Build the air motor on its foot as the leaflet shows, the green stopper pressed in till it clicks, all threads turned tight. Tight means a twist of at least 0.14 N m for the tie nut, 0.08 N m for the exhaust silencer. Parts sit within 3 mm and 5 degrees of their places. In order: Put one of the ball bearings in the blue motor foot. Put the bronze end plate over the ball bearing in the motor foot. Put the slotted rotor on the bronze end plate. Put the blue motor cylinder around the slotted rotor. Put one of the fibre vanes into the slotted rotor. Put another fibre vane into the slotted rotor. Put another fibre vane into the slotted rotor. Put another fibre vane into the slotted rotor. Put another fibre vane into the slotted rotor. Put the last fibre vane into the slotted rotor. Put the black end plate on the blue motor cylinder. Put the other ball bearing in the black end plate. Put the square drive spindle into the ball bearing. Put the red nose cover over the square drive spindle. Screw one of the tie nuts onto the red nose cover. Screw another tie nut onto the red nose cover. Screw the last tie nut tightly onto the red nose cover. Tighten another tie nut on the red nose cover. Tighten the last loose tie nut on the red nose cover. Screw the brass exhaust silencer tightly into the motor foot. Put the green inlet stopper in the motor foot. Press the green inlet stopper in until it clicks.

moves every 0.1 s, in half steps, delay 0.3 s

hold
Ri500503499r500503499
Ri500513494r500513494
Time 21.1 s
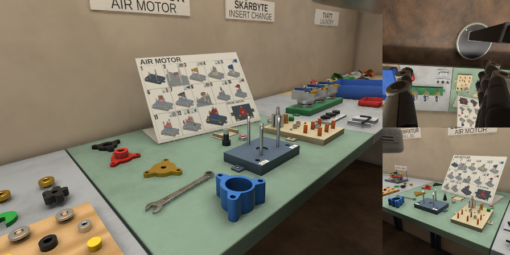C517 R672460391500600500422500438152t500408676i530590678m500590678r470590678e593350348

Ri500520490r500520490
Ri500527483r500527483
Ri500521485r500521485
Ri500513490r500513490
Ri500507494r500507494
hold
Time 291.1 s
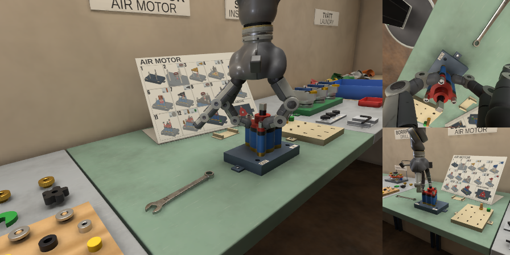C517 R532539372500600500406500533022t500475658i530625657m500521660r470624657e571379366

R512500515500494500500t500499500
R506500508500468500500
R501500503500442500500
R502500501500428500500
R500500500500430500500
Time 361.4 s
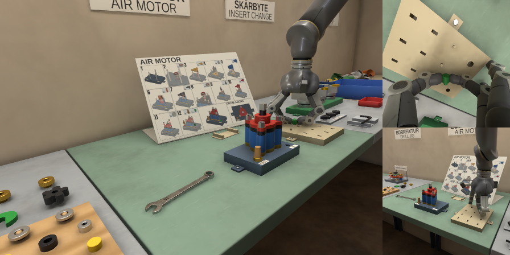C517 R581557435495600502406495534012t500480657i530598674m500516659r470597675e626413385

R501480498
R500472500t500502499m500496499
R499468502i500504498m500498499r500504498
R500470500i500507497r500508496
R500480500i500509496m500497499r500509495
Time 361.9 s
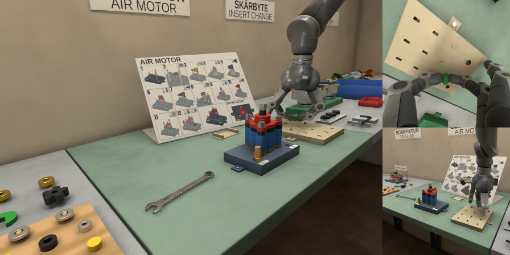C517 R581553435495600502406494534012t500480657i530595676m500516659r470595676e627410384

R500492500i500507496r500507496
hold
hold
R483490481495504507500i500502499r500502499
R465480460488508515500
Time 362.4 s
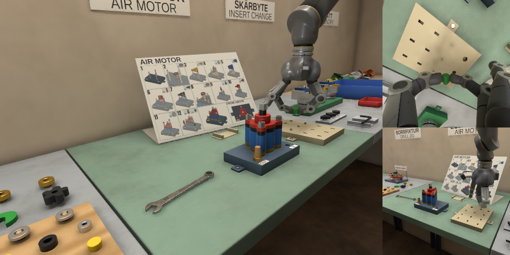C517 R582548435495600502406494534013t500480657i530604671m500517660r470604671e627406382

R452468443481512519500
R443460431476516521500m500496498e539502484
R438454428473518522500i500497502m500495498r500498501e544506484
R438452428471520522500t500503498i500494503m500494497r500494503
R438452428469520521500i500492504r500492504
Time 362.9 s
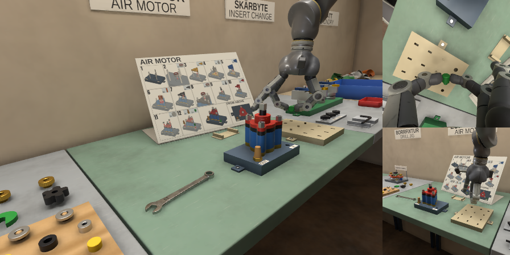C517 R573543426484598493410488542013t500480657i530607670m500517660r470606670e631405380

R437452427467520520500t500504498i500493504m500493497r500493504
R437452425467522520500i500495503r500495503
R437454425466522520500t500505498i500496502m500493497r500496502e535524491
R435458424466518520500e531534496
R435466424466516518500e521534501
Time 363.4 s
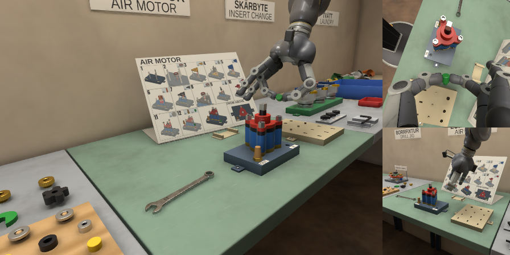C517 R555529405463589473422486561012t500480657i530599675m500516660r470598674e640405376

R434486422474514508500e501522509
R438508428483514500500
R458532451491510497500
R480546478494506498500
R494532494498504499500
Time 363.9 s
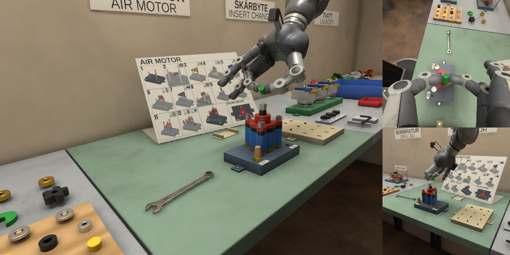C517 R537521384447574458435496576012t500481657i530595676m500516660r470595676e645411376

Rt500504498i500499500r500499500
Rt500503499m500494498
Rt500502500i500503499m500497499r500503499
Ri500507497r500507497
Rt500502499i500509496r500509496
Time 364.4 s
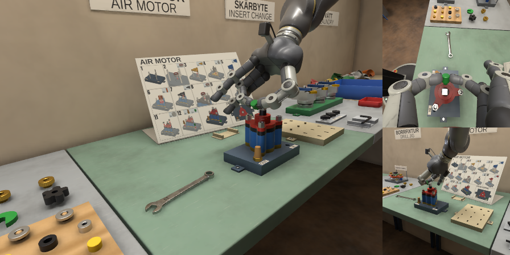C517 R533528379446573458438500579012t500481657i530594676m500516660r470594676e641415379

Ri500507496r500507496
R505500504
R510500508i500504498r500504498
R510498508505498493500
R505496504510498489500
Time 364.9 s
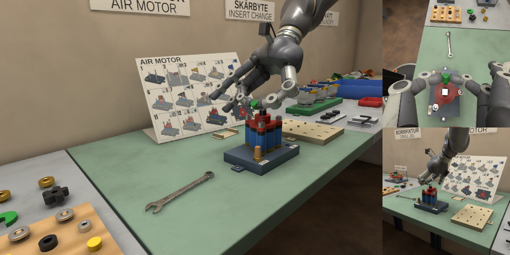C517 R533528379446573458438500579013t500480658i530604672m500516660r470604672e641415379

R500494500512500485500m500496498
R502494501512500483500
R503494503512500483500
R501496503513500486500i500499500m500495498r500498501
R502496501513500486500t500504498i500497501m500494497r500496502
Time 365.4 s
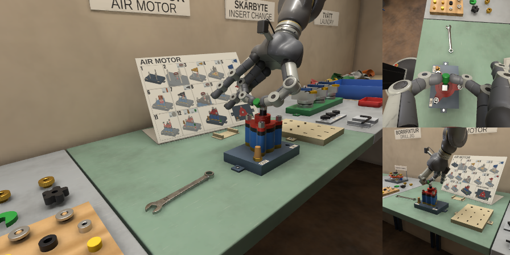C517 R535527381453581463438500578013t500480658i530607670m500516660r470607670e637407379

R502496501512500485500i500495502m500495498r500495503
R501496503512500483500i500494503r500495503
R503496503512500483500i500494503m500494497r500495503
R503498503512500485500t500504498i500494503r500496502
R504498501512498485500r500497501
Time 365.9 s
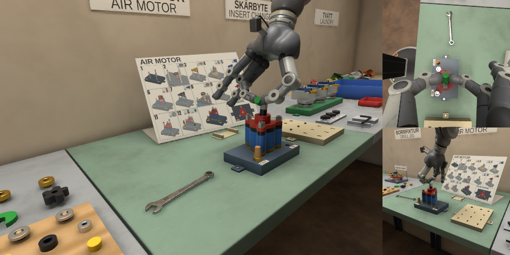C517 R536527381466590473438500579012t500481658i530603672m500516660r470603672e624393376

R504498501514498484500t500503499i500497502m500495498r500498501
R504498501514500484500t500503499m500495498r500497501
R502498501512500483500t500503498m500494497
R500500500512500485500t500504498
R500500500512500485500i500499500m500494497r500499500
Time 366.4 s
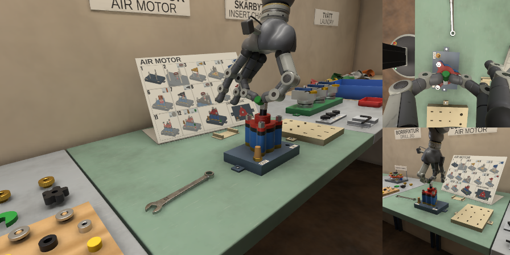C517 R537526382480597485438499578010t500481657i530596676m500515660r470598675e607381371

R500500500512500483500t500505498m500493497e439480474
R500500500512500483500
R498500499512500485500
R493498495
R489498490503500497500
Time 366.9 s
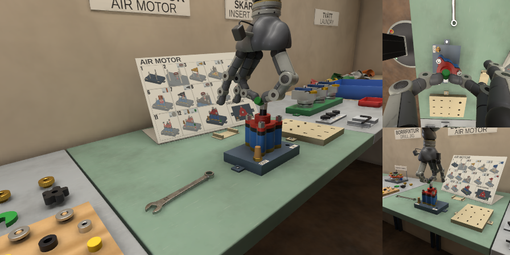C517 R537526382494600496438500578010t500481658i530594676m500515660r470594676e590373365

R494500494t500504498
Rt500502499i500501499m500496498r500501500
Ri500506497r500506498
Ri500509496r500508496
Ri500509496r500508496
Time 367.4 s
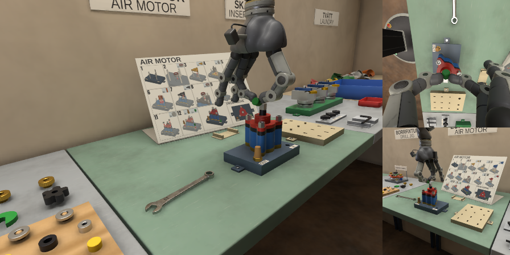C517 R536526381500600500438500579010t500482658i530595676m500515660r470595676e581371361

Ri500506497r500506497
R498498499
R500486500499500502500i500502499r500502498
R501474503498500506500
R508476513495504515500
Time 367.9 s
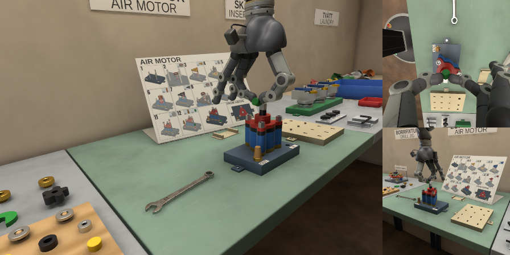C517 R536526381500600500438500578010t500481658i530605671m500515660r470605671e581371361

R514484526492508523500
R519490532490510528500t500503498i500499501r500499501
R523496531490512528500i500496502m500495497r500496503
R525502530490512528500t500504498i500495503m500494497r500494503
R527508524488512528500i500495503m500493497r500492504
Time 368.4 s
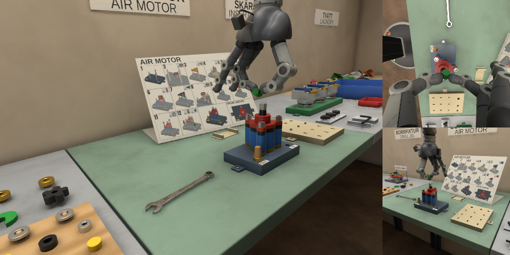C517 R537521385487599497441495581010t500481658i530606670m500515660r470606670e592370361

R531514521488514528500t500505497i500495503m500492496r500493503
R535518516488514528500r500495503
R535520510486512527500t500504498m500493497
R533524507486512527500t500505498
R533528503486512527500i500499500m500492496
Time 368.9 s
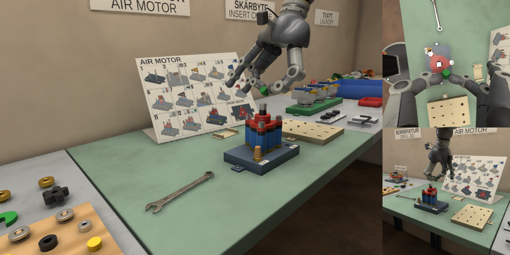C517 R544522392462592490453490588010t500482658i530600674m500515660r470597675e623381368

R530530500486510527500m500493497r500499500
R527530497486508527500t500504498i500499500m500494497
R525532496486508527500i500497501m500493497e589620470
R523534495488506528500t500505497m500492496e582622461
R519536494489504530500m500493497e565622459
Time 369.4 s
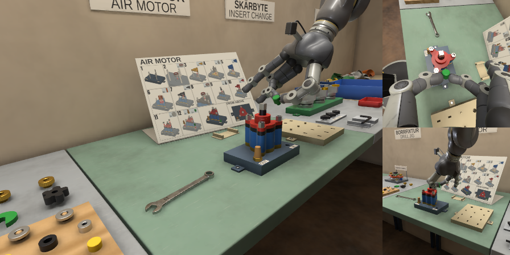C517 R552529393439577484465492593010t500482658i530598675m500515660r470595676e654406367

R516540491489500530500m500492496e547616463
R512540491492500529500
R506544489494500523500
R501548485493500519500
R498548487
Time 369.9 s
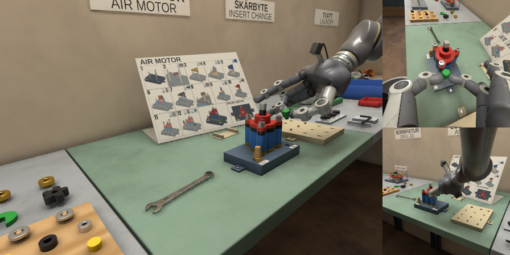C517 R557538391420556479470493595010t500482658i530595676m500515661r470594676e674438357

R497542490499500502500m500493496e499542491
R498530495t500504498m500494497e497528497
R499520497t500502498i500503499m500496498r500503499e498512499
R500510500i500507497r500507497e497506501
Ri500508496r500509496
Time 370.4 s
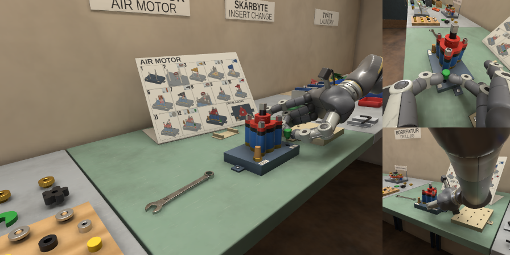C517 R557550388414545477471493595010t500482658i530595676m500515660r470594676e676459351

R501500498i500507496r500508496
hold
Ri500504498r500503498
hold
hold
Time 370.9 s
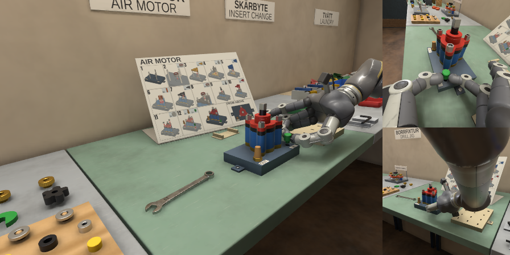C517 R557552388414545477471493595010t500481658i530604672m500515660r470604672e676461351

R497504501
R497508501
R500508500
R500506500
R500506500
R500506500
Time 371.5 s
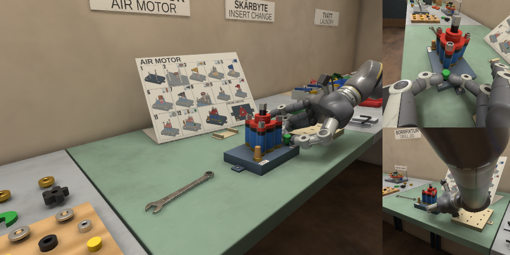C517 R557553388414545477471493595010t500481658i530607670m500515660r470606670e675462351

hold
hold
hold
Rt500501500m500498499
Rt500501500m500499500
Rt500498500m500502500
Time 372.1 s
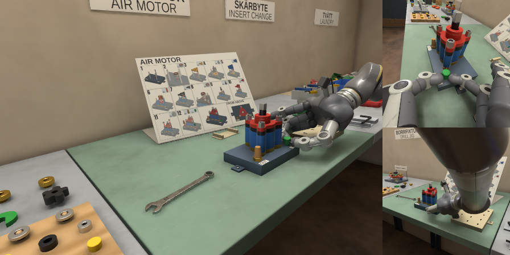C517 R557555388414545477471493595010t500481658i530607670m500515660r470606670e675463351

Rt500497500m500503500
Rt500495500m500505500
Rt500493500i500505497m500507500r500505497
Rt500493500i500511492r500512492
Ri500513490m500503499r500513490
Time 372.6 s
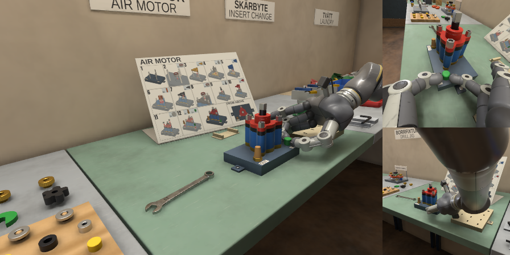C517 R557555388414545477471493595014t500480658i530607670m500517661r470606670e675463352

Rt500498500i500511491r500511491
Ri500507494r500508494
Rt500501500i500504496
Rt500501501i500503498r500502498
hold
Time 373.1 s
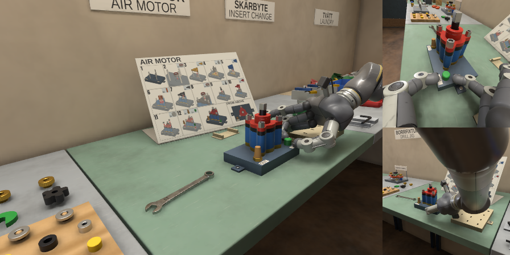C517 R557555388414545477471493595026t500473657i530621660m500523660r470621660e675463352

Rr500501499
Rt500501500r500505496
R500492500501500498500r500505496
R500476500500502494500r500502498
R498470499501502485500t500501500
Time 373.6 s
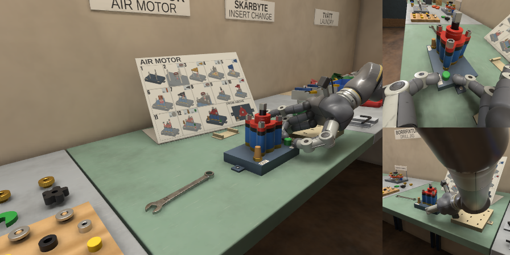C517 R557554388414545477471493595025t500474658i530625657m500523660r470621660e675463351

R498478499503504473500r500501499
R496486501502506465500
R496488499501506460500
R496488499501506460500
R496490499501508462500
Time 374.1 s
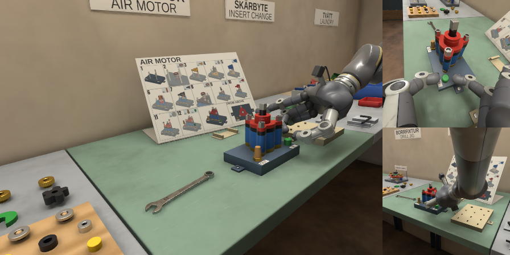C517 R557550388421558480473496596025t500475658i530625657m500523660r470623659e674450355

R496490499501510462500
R496490499503512461500
R496490499503512461500
R496490501504510465500e355402521
R497492501503510467500e359420508
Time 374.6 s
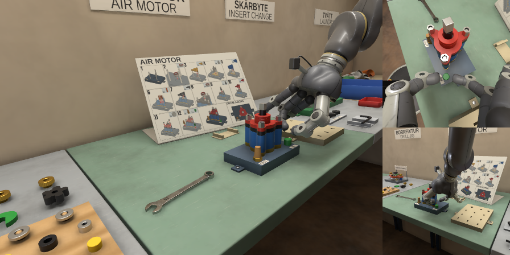C517 R557547388446583486481505598024t500475658i530625657m500523660r470623658e653415372

R498496499505510468500e360434500
R498498499504510470500
R496500499504510472500
R498502499505510472500e365468480
R498506499505510472500
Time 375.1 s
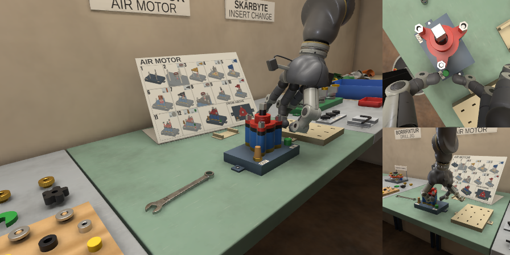C517 R557546388473596494493505600024t500475658i530624657m500523660r470623658e615390377

R496510499505514474500
R498514499503520478500e397502479
R500512500503514486500e439506487
hold
hold
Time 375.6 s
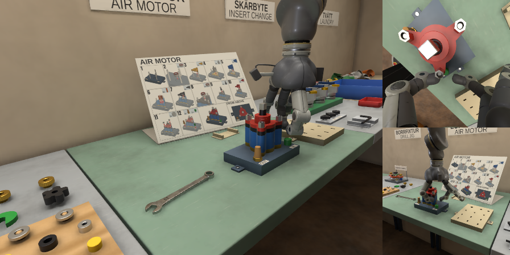C517 R556547388496600499507501600024t500475658i530624657m500523660r470623658e581383372

hold
hold
R500510500500502500500
R503520499
R503522499
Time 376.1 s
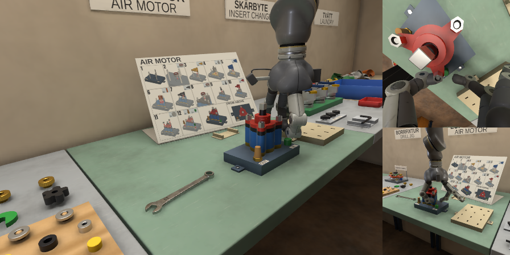C517 R556548388500600500511500599024t500475658i530624657m500523660r470623658e573383370

R500518500
R500510500
hold
R500500500
Rt500504500m500496500
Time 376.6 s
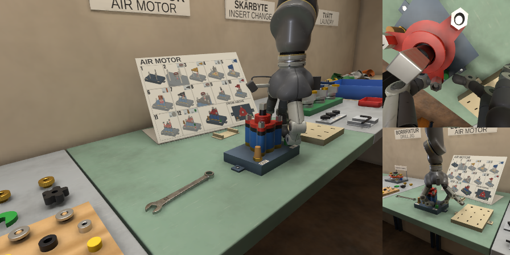C517 R557553388500600500512500599024t500475658i530624657m500523660r470623658e571387372

Rt500505500
Rm500496500
Rt500504500m500496500
Rt500503500m500496500
Rt500503500m500496501
Rt500499500m500496501
